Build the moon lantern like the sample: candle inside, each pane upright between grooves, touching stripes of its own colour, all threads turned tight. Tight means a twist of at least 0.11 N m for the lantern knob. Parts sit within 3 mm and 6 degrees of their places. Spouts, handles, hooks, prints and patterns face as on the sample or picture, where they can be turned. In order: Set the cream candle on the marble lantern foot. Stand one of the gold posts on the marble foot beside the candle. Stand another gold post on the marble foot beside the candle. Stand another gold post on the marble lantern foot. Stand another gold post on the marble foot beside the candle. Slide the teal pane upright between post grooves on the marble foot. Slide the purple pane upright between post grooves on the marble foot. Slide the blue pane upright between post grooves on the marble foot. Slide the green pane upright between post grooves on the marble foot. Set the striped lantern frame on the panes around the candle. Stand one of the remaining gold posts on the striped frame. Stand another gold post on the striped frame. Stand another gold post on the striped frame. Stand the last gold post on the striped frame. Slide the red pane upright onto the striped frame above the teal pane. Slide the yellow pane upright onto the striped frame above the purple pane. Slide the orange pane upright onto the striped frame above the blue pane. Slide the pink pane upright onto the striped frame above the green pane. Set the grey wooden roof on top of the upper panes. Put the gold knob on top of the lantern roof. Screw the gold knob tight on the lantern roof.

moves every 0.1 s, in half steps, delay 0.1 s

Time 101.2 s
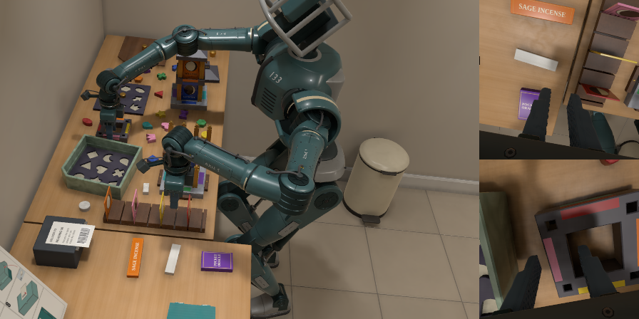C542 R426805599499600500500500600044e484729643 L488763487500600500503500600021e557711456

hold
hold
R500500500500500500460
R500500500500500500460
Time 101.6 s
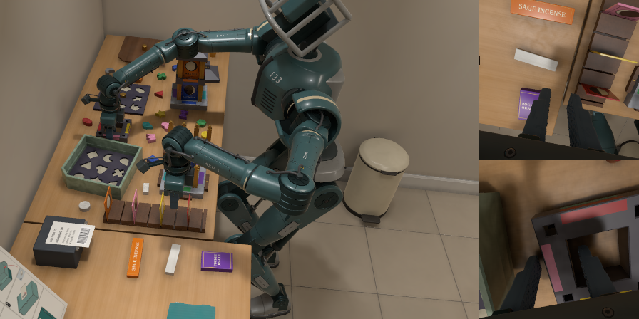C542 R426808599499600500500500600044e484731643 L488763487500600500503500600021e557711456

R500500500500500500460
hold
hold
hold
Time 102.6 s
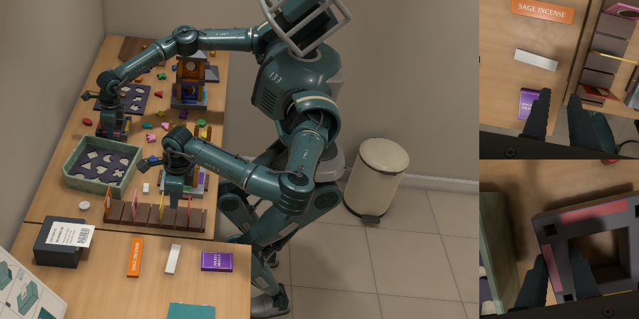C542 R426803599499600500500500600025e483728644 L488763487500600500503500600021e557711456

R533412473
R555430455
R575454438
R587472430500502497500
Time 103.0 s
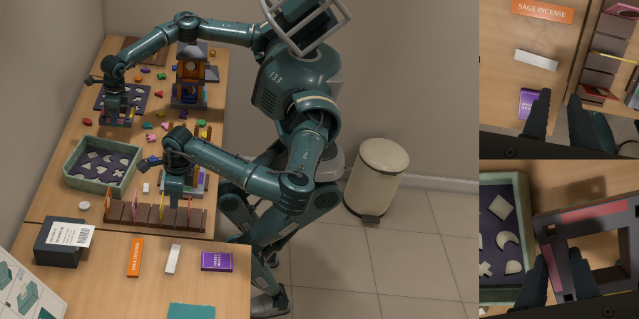C542 R432785593499600499500501600025e483718648 L488763487500600500503500600021e557711456

R589478427
R588478428e501474472
R589480427500502500500
R587480427
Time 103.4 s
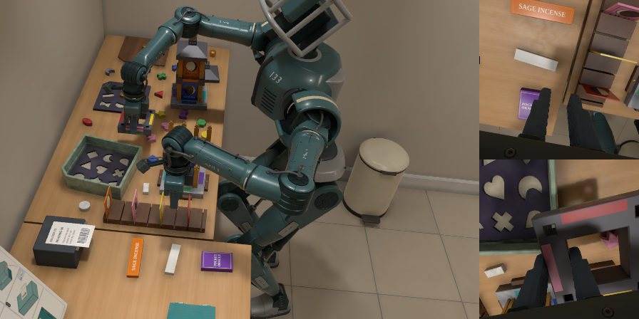C542 R451779578500600499501501600025e484712645 L488763487500600500503500600021e557711456

R588480425
R588478425
R589480427
R585480428501502498500
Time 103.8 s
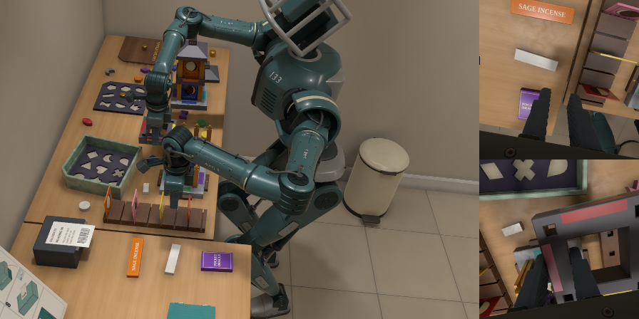C542 R470775562499600499502501600025e484708635 L488763487500600500503500600021e557711456

R583480431
R568488442
R551498459
R527512478
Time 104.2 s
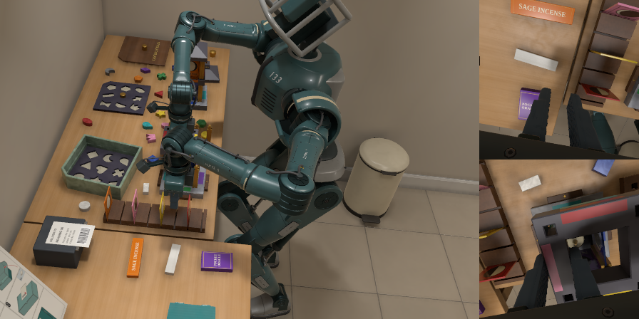C542 R487771547500600499503501600025e488706622 L488763487500600500503500600021e557711456

R509524492
R501522498
hold
hold
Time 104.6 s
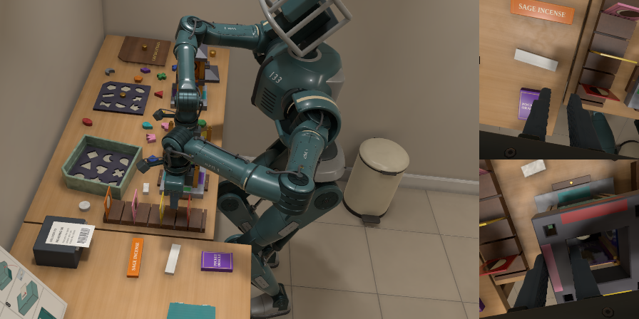C542 R491775544500600499503501600025e488707619 L488763487500600500503500600021e557711456

hold
R498506499
R498516499500500503500
R501522498
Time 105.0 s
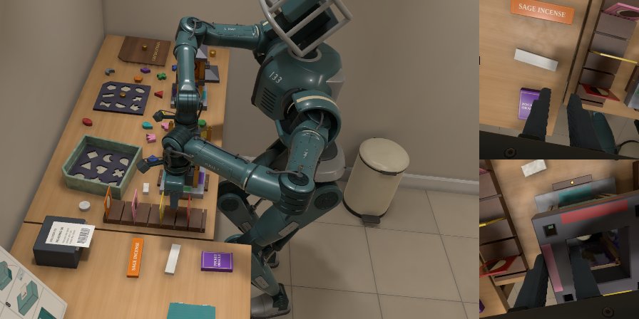C542 R491776544500600499503501600025e488708619 L488763487500600500503500600021e557711456

R501522498
R500520500
R500516500
R500510500
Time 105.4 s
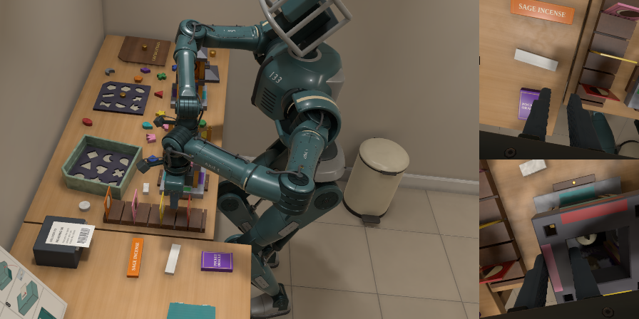C542 R491781544499600499502501600025e488710618 L488763487500600500503500600021e557711456

hold
hold
R500500500
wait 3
R500500500500500500510
R500500500500500500509
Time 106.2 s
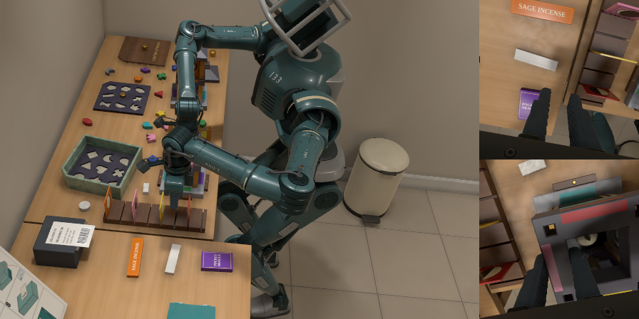C542 R491781544499600499502501600025e488711618 L488763487500600500503500600021e557711456

hold
hold
R500496500
R500484500
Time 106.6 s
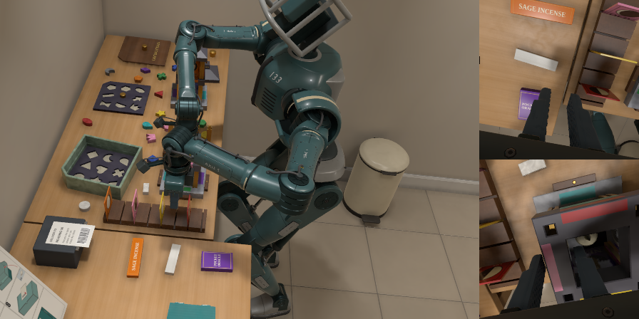C542 R491781544499600499502501600034e488711618 L488763487500600500503500600021e557711456

R500468503
R503448508
R511444528
R520460557
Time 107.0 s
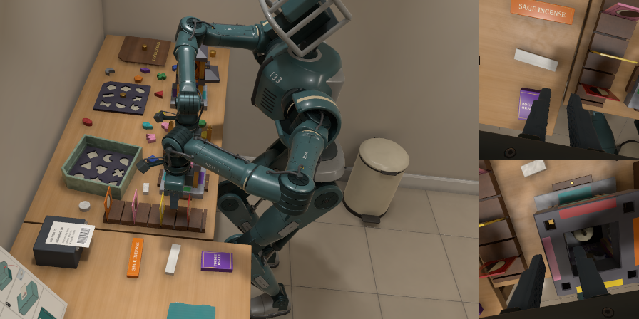C542 R491775544499600499502501600034e488707619 L488763487500600500503500600021e557711456

R529478583
R536490602
R541496612
R541498615
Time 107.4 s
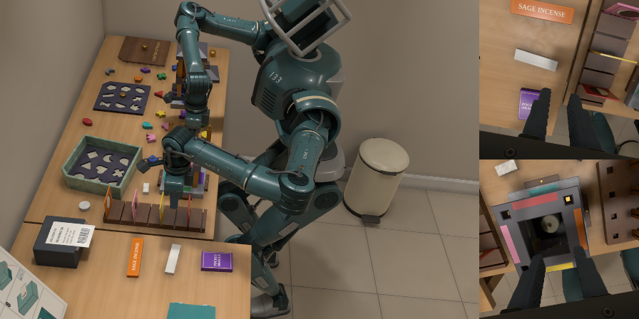C542 R497769561498600499502502600034e486701635 L488763487500600500503500600021e557711456

R540500613
R538506612
R536522599503500497500
R527552573
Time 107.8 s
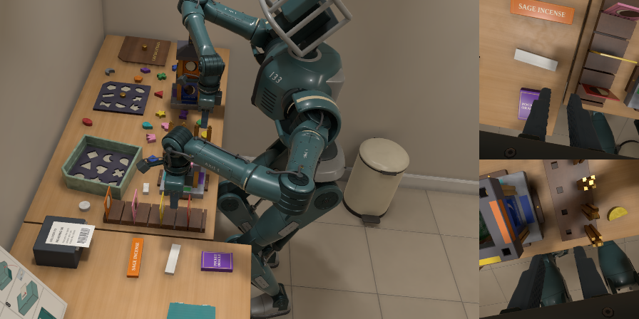C542 R506769585498600498502502600034e487700657 L488763487500600500503500600021e557711456

R516576546
R507580522
R502570507e491536492
R500552500e492524491
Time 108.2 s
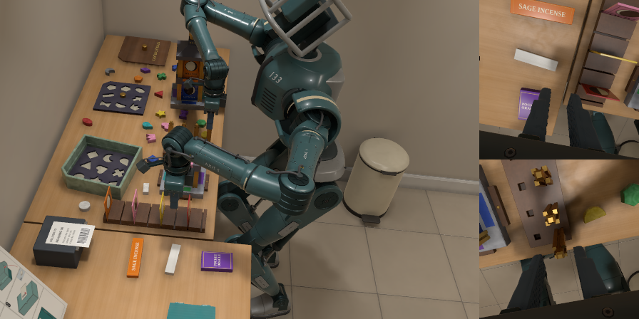C542 R510782596500600499502501600034e487708666 L488763487500600500503500600021e557711456

R500534500e495516493 L500502500
hold
hold
R500500497
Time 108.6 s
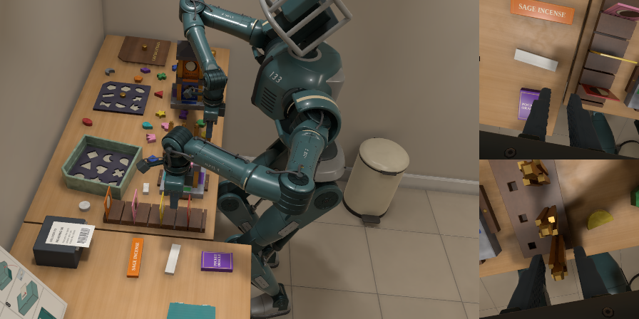C542 R510790596500600499502501600034e486711664 L488763487500600500503500600021e557711456

hold
R500500500
R499500502500500500466
hold
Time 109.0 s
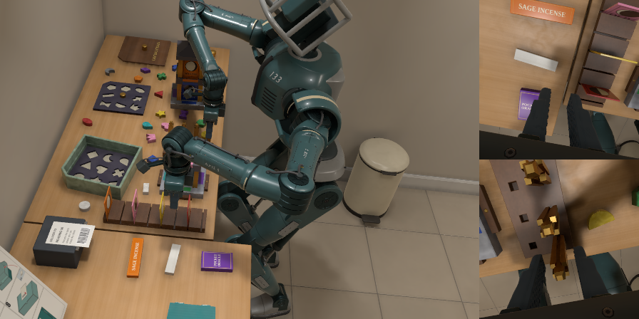C542 R510790596500600499502501600034e486711664 L488763487500600500503500600021e557711456

R500500500
hold
hold
hold
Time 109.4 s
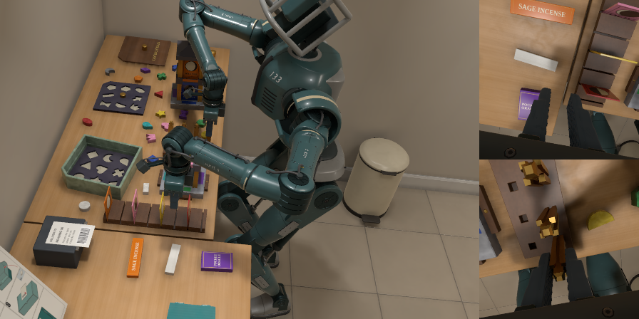C542 R510790596500600499502501600015e486711664 L488763487500600500503500600021e557711456

R500494500
R500482500
R500462497
R500436494
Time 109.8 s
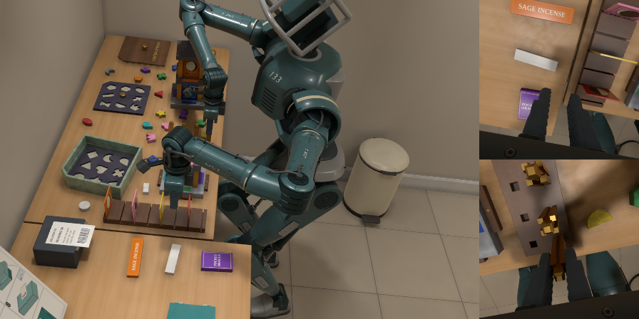C542 R510788596500600499502501600015e487710664 L488763487500600500503500600021e557711456

R499414483
R494400464
R490404441
R487418417e500452429
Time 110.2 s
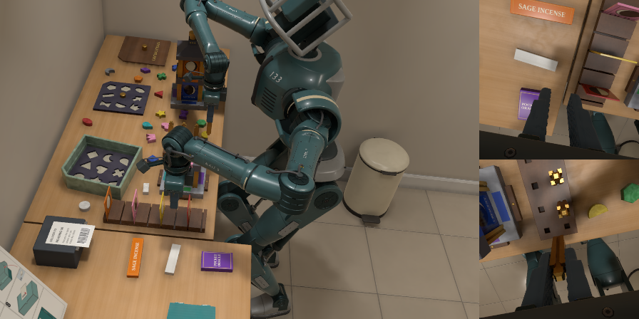C542 R509769590500600499502501600015e488701663 L488763487500600500503500600021e557711456

R484436402
R483456391
R481470384
R480476382
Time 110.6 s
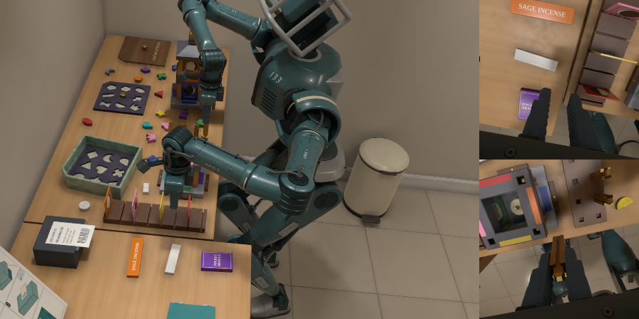C542 R505756569500600500502500600015e488694645 L488763487500600500503500600021e557711456

R482480389
R484490408
R488502431
R490518462
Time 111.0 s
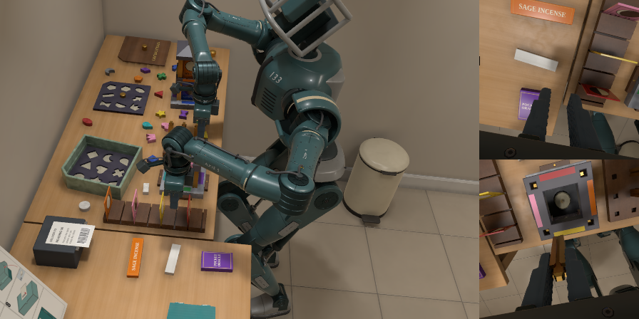C542 R502753547500600500502500600015e491693623 L488763487500600500503500600021e557711456

R495526485
hold
hold
hold
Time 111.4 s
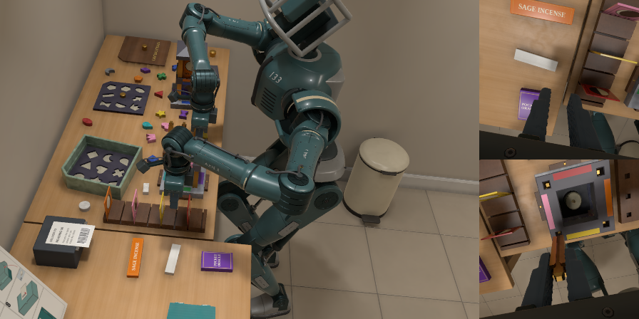C542 R501756544500600499502501600015e492696618 L488763487500600500503500600021e557711456

R497510500
R498518499
R498522499
R500522500
R500522500
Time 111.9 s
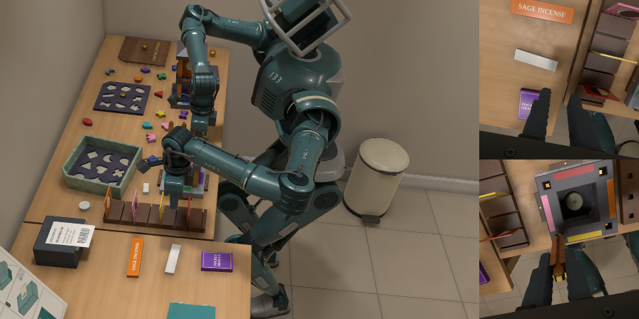C542 R501759543500600499502501600015e491697618 L488763487500600500503500600021e557711456

R500518500
R500510500
hold
hold
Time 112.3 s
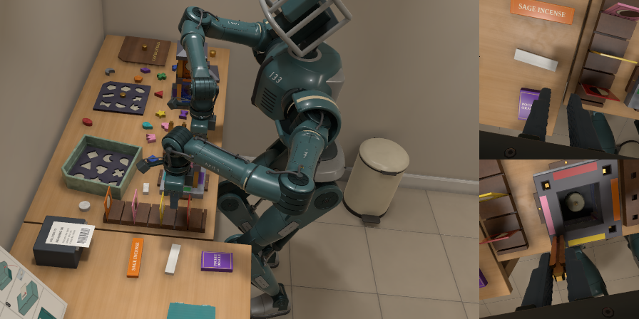C542 R501763543500600499502501600015e491699618 L488763487500600500503500600021e557711456

R500500500
hold
hold
hold
R500500500500500500511
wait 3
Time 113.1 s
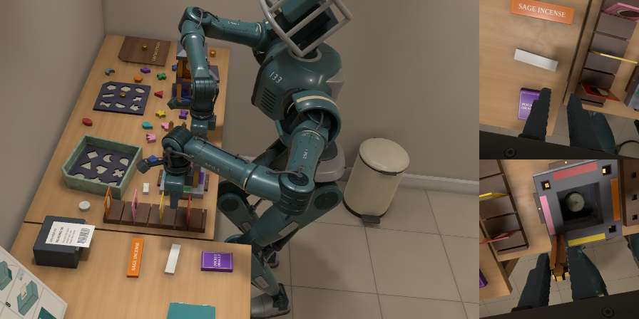C542 R501763543500600499502501600025e491699618 L488763487500600500503500600021e557711456

R500496500
R500486500
R500468500
R499442502
